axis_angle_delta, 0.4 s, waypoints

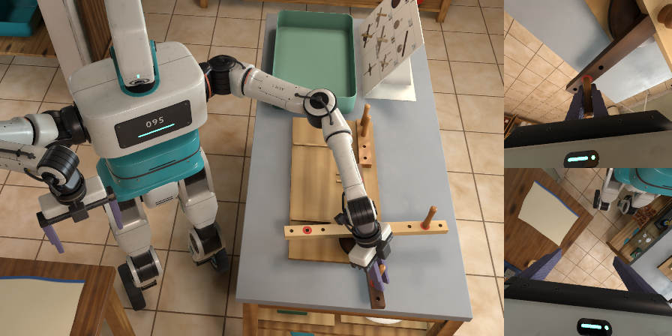R 364 -248 1164, 0 0 -100, 0 100 0, 128. L 703 383 950, 39 18 -90, -42 91 0, 16. Base. Camera 1088 -214 2225, -54 29 -79, 46 89 1

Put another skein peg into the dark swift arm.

right position: 0.0 0.0 0.0
left position: -0.6 -1.0 0.0; rotation: -0.98 0.20 0.00 0.5; gripper: 0.0
base: 0.0 0.0 0.0
